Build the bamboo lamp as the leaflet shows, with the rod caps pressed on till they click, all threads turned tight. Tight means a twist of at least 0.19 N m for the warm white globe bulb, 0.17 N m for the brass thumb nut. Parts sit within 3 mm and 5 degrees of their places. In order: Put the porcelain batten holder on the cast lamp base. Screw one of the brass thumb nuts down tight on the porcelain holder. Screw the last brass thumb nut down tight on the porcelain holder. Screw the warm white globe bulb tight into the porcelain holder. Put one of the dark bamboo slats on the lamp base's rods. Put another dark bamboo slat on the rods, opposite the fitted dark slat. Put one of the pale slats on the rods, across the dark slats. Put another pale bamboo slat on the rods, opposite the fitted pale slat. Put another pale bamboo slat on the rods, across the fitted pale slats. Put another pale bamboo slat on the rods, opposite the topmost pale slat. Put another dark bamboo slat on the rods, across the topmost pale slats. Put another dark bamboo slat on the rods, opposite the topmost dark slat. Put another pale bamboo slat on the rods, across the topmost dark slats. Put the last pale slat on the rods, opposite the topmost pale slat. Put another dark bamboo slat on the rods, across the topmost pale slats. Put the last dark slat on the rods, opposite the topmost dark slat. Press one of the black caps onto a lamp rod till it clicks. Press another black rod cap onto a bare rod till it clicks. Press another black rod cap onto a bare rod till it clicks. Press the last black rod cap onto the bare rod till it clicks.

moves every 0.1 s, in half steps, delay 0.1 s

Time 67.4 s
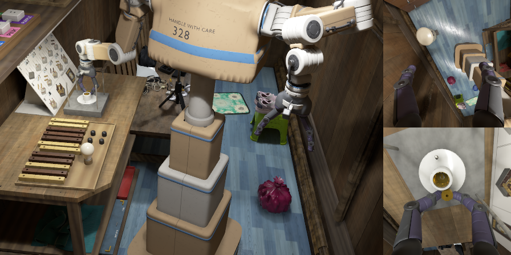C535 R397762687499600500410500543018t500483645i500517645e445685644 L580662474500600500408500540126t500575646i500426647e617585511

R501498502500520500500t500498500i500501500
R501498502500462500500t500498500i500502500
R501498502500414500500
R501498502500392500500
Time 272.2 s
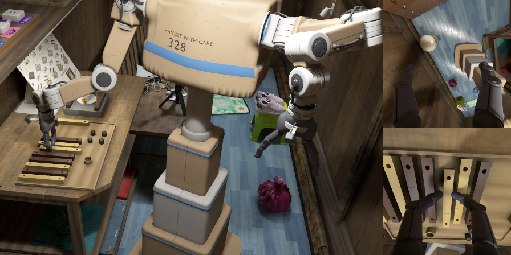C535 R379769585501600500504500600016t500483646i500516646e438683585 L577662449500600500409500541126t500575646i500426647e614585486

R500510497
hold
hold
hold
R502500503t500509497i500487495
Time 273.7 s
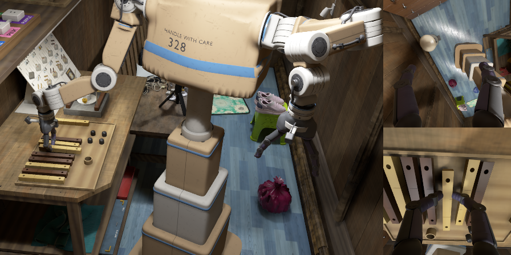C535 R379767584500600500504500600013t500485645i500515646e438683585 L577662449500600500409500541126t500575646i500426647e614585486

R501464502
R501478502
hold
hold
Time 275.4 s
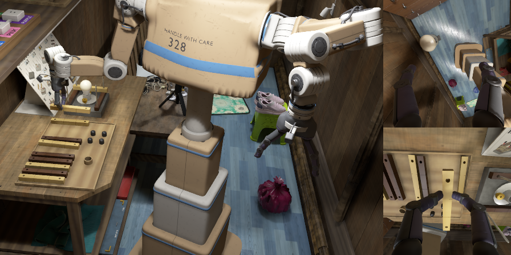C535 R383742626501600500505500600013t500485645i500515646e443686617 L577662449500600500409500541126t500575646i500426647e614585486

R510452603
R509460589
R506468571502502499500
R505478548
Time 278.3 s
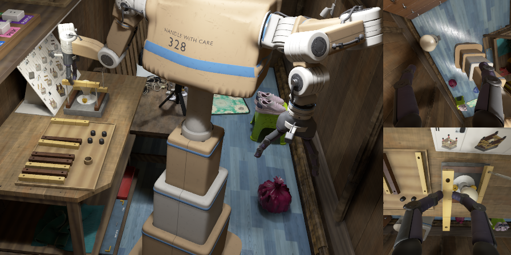C535 R386734662503600500507500600013t500485645i500515646e438681629 L577662449500600500409500540126t500575646i500426647e614585486

R501576502
R501584502
R501578502
R501560502500500500500
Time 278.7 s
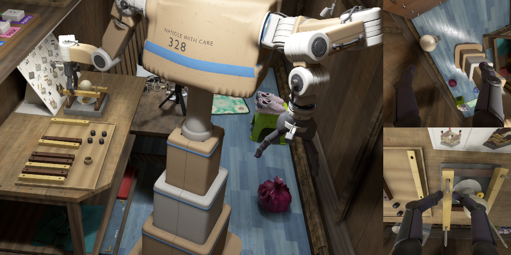C535 R386749662503600499507500600013t500485645i500515646e432681621 L577662449500600500409500541126t500575646i500426647e614585486

R501536502
R501520502500500500500t500512495i500481492
R501508502t500499500i500499500
R501500502498500501500t500498500i500502500
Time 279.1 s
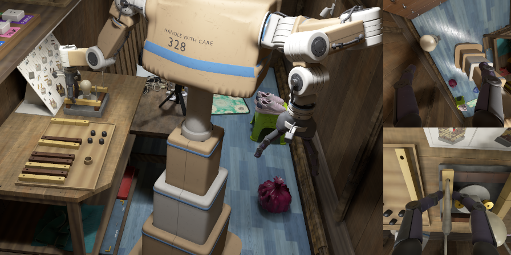C535 R386759662504600499507501600014t500485645i500515646e428680620 L577662449500600500409500541126t500575646i500426647e614585486

Rt500498500i500502500
Ri500501500
hold
hold
hold
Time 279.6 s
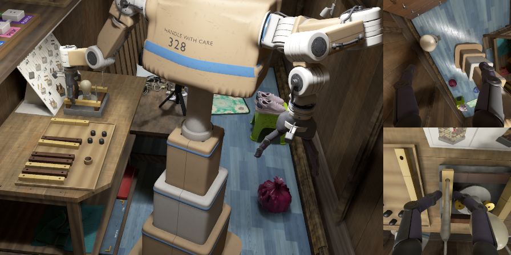C535 R386759662503600498507502600019t500482645i500518646e428680620 L577662449500600500409500541126t500575646i500426647e614585486

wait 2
R503480500
R501466494
R498468472
R493482446t500499500i500501500
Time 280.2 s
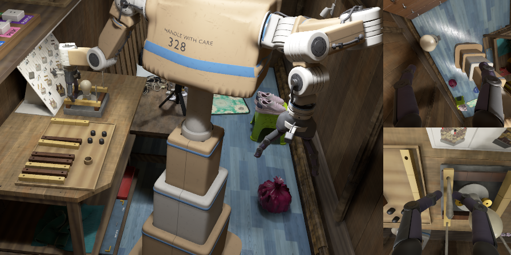C535 R386755660503600498507502600019t500482645i500518646e430681619 L577662449500600500409500541126t500575646i500426647e614585486

R490494416500500500500i500502500
R486504394500498500500t500498500
R485508386501498502500
R486510383t500499501
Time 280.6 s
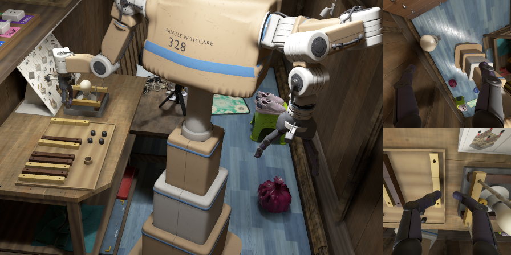C535 R383754641503600499506501600023t500480645i500519646e434684612 L577662449500600500409500541126t500575646i500426647e614585486

R487512384500498503500
R486514383
R483514382i500500501
R484514384498498501500
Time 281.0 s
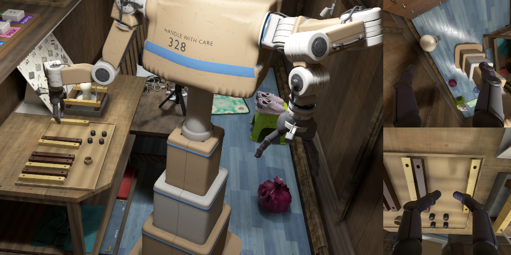C535 R380757616502600500505500600023t500480646i500520646e436685600 L577662449500600500409500540126t500575646i500426647e614585486

R486510404500498503500
R490508424
R495504447
R496502466
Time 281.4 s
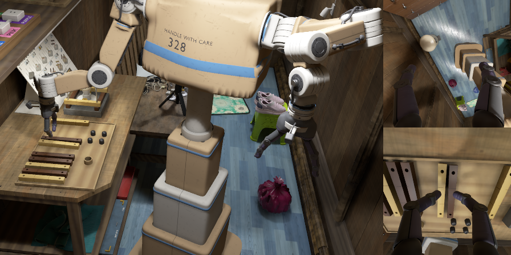C535 R377760597501600500504500600024t500480646i500520647e434683589 L577662449500600500409500541126t500575646i500426647e614585486

R498500480
R500498490
R500498497
hold
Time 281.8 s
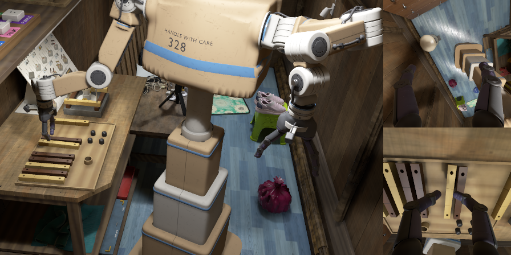C535 R376761593500600500504500600024t500480646i500520647e434682586 L577662449500600500409500540126t500575646i500426647e614585486

R501498502
hold
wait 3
R502514506500502500500t500503499i500495499
R501532509500506500500t500508497i500488496
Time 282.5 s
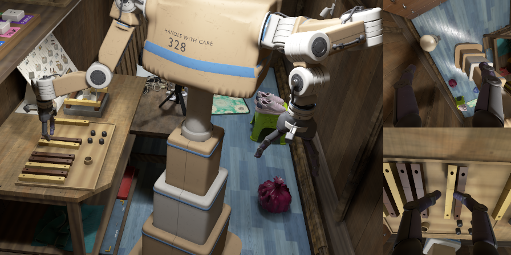C535 R376762593501600500504500600022t500480646i500519647e434681586 L577662449500600500409500541126t500575646i500426647e614585486

R500536507500506500500t500504499i500494498
R501530504501504502500t500507498i500490496
R500522497t500497502i500505502
R500516490
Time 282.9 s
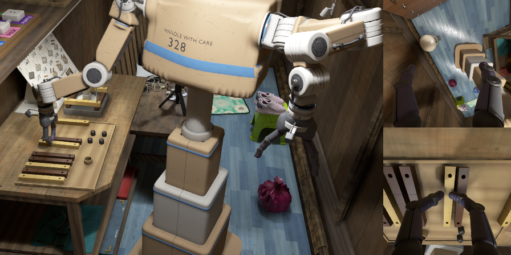C535 R376768594500600500508500600005t500487644i500509643e432681585 L577662449500600500409500541126t500575646i500426647e614585486

R503512490i500510505
Rt500499500i500510506
Ri500510506
Ri500511507
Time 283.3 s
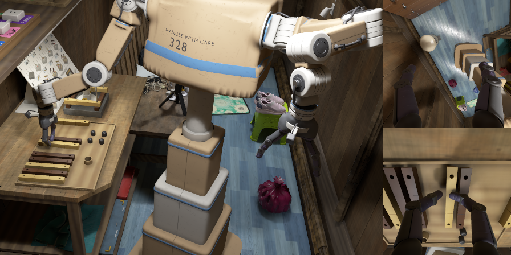C535 R376768593499600501508499600013t500483646i500512643e431680584 L578662449500600500409500541126t500575646i500426647e614585486

Ri500511507
R504502502i500512507
R503490505i500513507
R504478509i500513506
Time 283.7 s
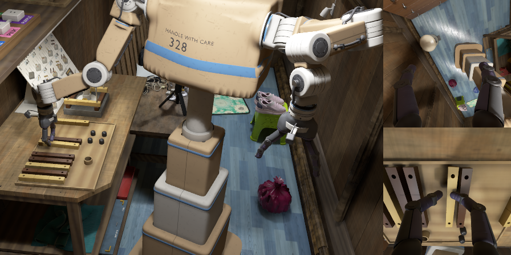C535 R376767592500600501508499600017t500483646i500516647e432680584 L577662449500600500409500540126t500575646i500426647e614585486

R504468512i500511504
R504466509i500499499
R503470505i500493497
R502482503i500492496
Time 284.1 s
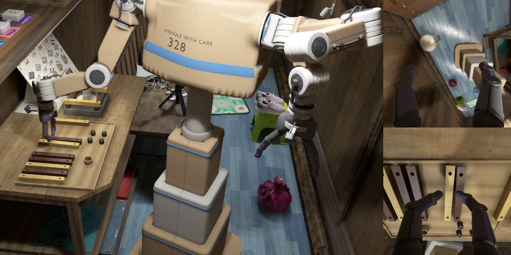C535 R377761594500600500508500600022t500483646i500522649e434682585 L577662449500600500409500540126t500575646i500426647e614585486

Ri500495498
hold
hold
R502496523t500496500i500503500
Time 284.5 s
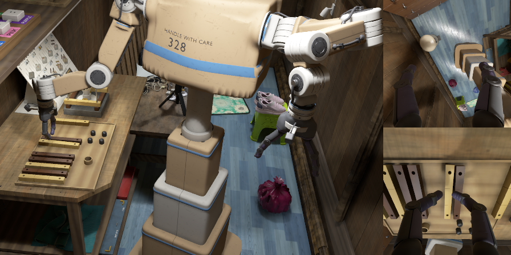C535 R376761594500600500508500600018t500483646i500517647e434682586 L577662449500600500409500541126t500575646i500426647e614585486

R503496549i500503500
R503498581500498500500
R504498603500496500500
R504498617500496500500
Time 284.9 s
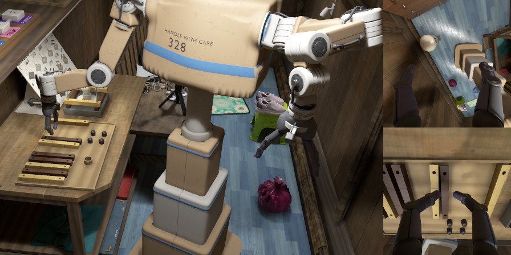C535 R377761606500600500507500600024t500479646i500520647e434683590 L577662449500600500409500541126t500575646i500426647e614585486

R506498619500496500500
R504498603500496500500
R504498585
R503498557500498500500
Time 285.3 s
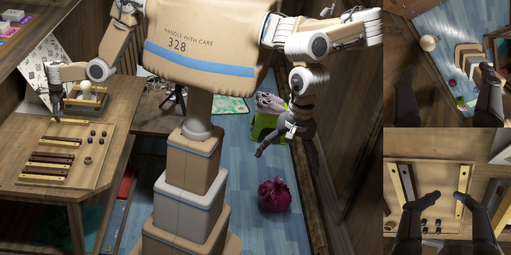C535 R378761629500600500504500600024t500479646i500520647e432683601 L577661449500600500409500540126t500575646i500426647e614585486

R504496537
R502496520
R500498514
R501498509
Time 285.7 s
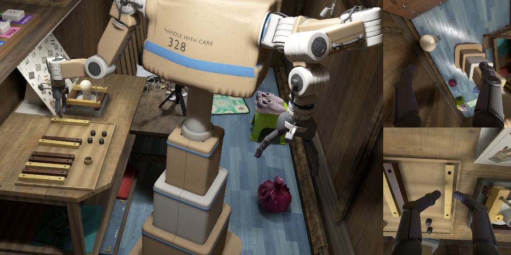C535 R378760636500600500503500600024t500479646i500520647e431683605 L577662449500600500409500541126t500575646i500426647e614585486

hold
hold
hold
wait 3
R502518503
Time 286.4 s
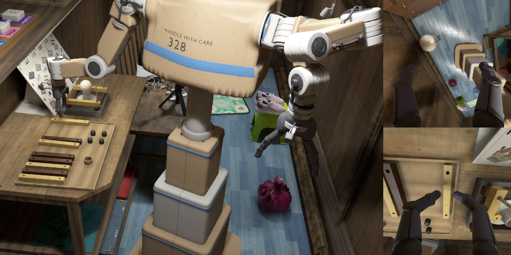C535 R378760636500600500503500600024t500479646i500520647e431683606 L577662449500600500409500541126t500575646i500426647e614585486

R502538503
R501546502500498500500
R500538500
R501522502
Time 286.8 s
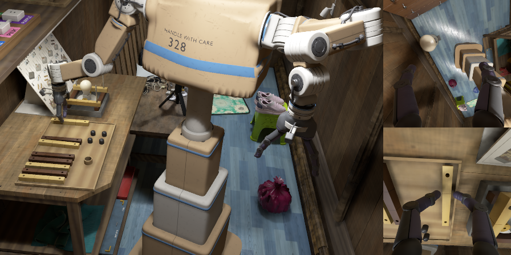C535 R378768637501600500502500600024t500479646i500520647e428681606 L577662449500600500409500541126t500575646i500426647e614585486

R501506502
hold
Rt500505500i500494500
R503498500
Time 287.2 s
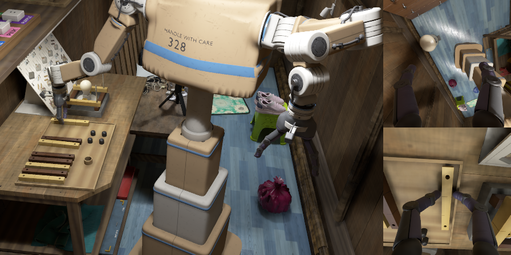C535 R378770637501600500502500600024t500479646i500520647e427681606 L577662449500600500409500540126t500575646i500426647e614585486

Rt500505500i500494500
Rt500501500i500498499
Rt500510496i500484493
R501500502t500519491i500471485
Rt500525487i500464479
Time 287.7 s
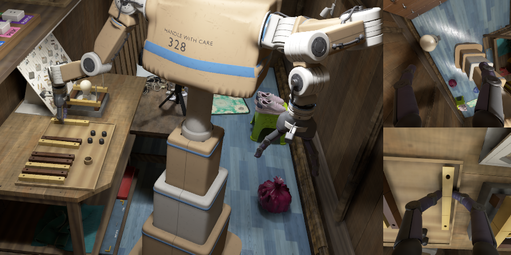C535 R378770637501600500502500600016t500483646i500516647e427681606 L577662449500600500409500541126t500575646i500426647e614585486

hold
hold
hold
R501496502
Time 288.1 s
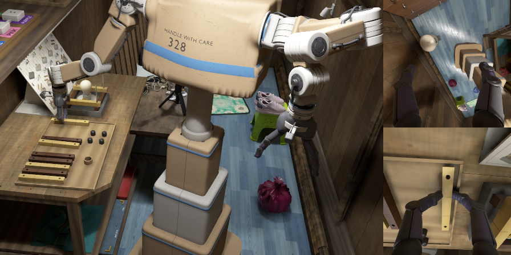C535 R378771637501600500502500600013t500485645i500515646e427681606 L577662449500600500409500541126t500575646i500426647e614585486

R501490502
R503482500
R503468500
R501456502
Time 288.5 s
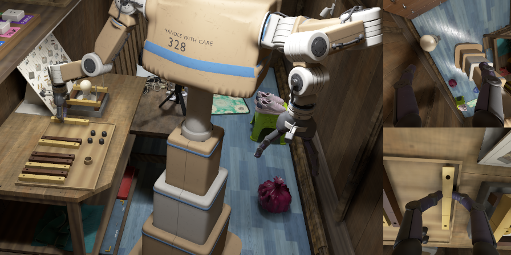C535 R378768637501600500502500600013t500485645i500515646e427681606 L577662449500600500409500541126t500575646i500426647e614585486

R501456502
R500462500
R502478499
hold
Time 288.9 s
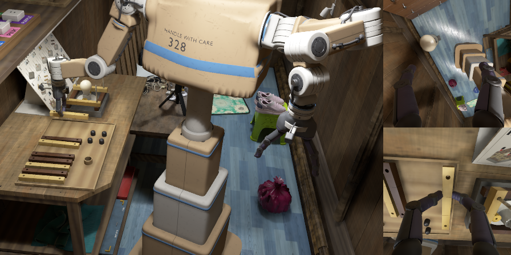C535 R378760636500600500502500600013t500485645i500515646e431683606 L577662449500600500409500541126t500575646i500426647e614585486

hold
R511486512500512500500
R525472524500526500500
R542458539499544498500
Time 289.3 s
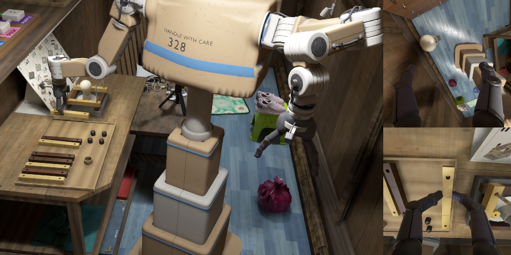C535 R379758638500600500508500600013t500485645i500515646e431683606 L577662449500600500409500541126t500575646i500426647e614585486

R555446549499558498500
R557438556499566498500
R554434562499570498500e549500583
R547436567498570497500e546492585
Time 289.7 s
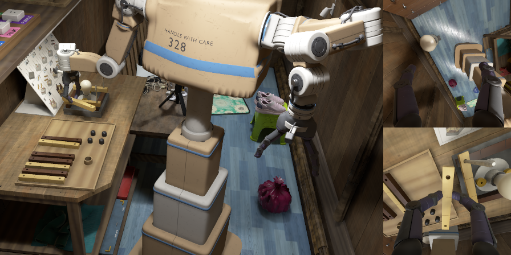C535 R390747648500600500548500587013t500485645i500515646e439685615 L577662449500600500409500541126t500575646i500426647e614585486

R542438573498572497500e534486579
R535444581498572497500e519482565
R532450587499572498500e508478556
R532462587499568498500e500480544
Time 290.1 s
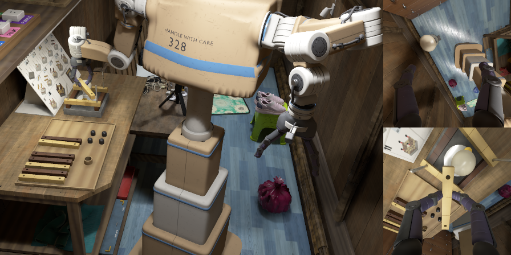C535 R398735664501600499586500552013t500485645i500515646e447683631 L577662449500600500409500541126t500575646i500426647e614585486

R534472586499568498500e495482538
R531480571499556498500e492484530
R526486558499544498500
R519490541500530500500
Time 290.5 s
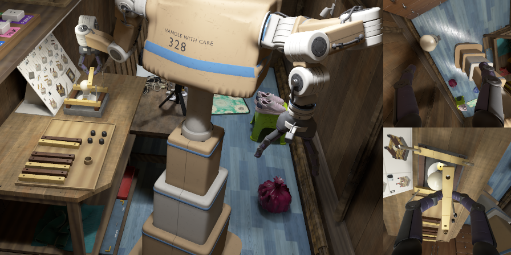C535 R404730680501600497600500509013t500485645i500515646e446679639 L577661449500600500409500541126t500575646i500426647e614585486

R514494527502518499500
R510494517502510499500
R505496511500506500500
R502498506500504500500
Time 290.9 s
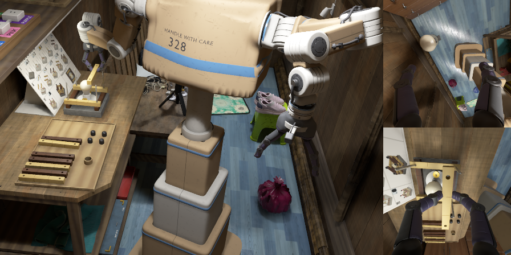C535 R407729685500600497600499496013t500485645i500515646e445677642 L577662449500600500409500541126t500575646i500426647e614585486

hold
hold
hold
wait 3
R513498501
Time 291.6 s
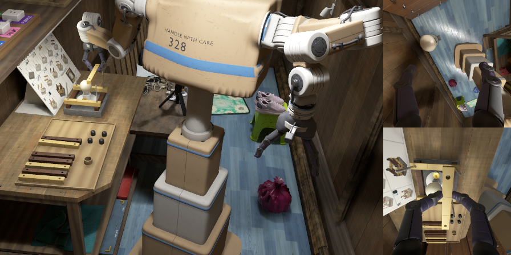C535 R407729685501600497600499495013t500485645i500515646e445677642 L577662449500600500409500541126t500575646i500426647e614585486

R532498500
R537502501
R532510500
R517516500
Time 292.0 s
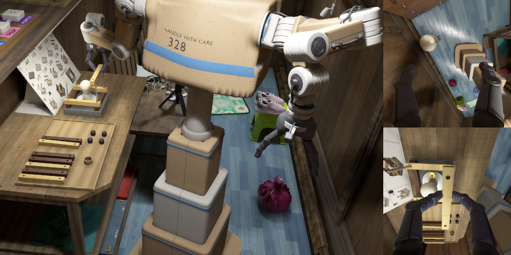C535 R411729685500600497600499495013t500485645i500515646e449678642 L577662449500600500409500541126t500575646i500426647e614585486

R506518501
R501516502
hold
R501500502
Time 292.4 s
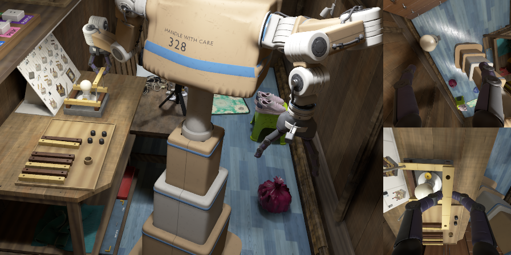C535 R413733685500600497600499495013t500485645i500515646e449679640 L577662449500600500409500541126t500575646i500426647e614585486

hold
hold
R501508502
R501524502
R502544503
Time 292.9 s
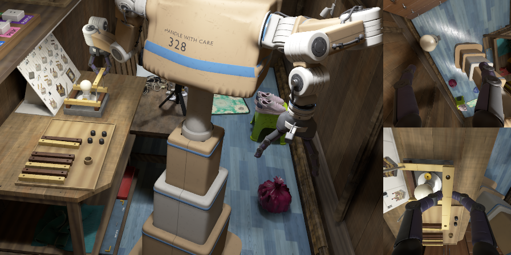C535 R413734685501600497600499495013t500485645i500515646e448679639 L577662449500600500409500541126t500575646i500426647e614585486

R502564503
R501570502
R501562502
R501546502
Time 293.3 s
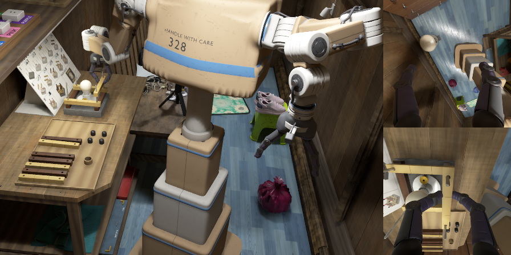C535 R414746685500600496600499495013t500485645i500515646e439680633 L577662449500600500409500541126t500575646i500426647e614585486

R501528502
R501516502500500500500t500512495i500481492
R501506502t500499500i500499500
Rt500498500i500502500
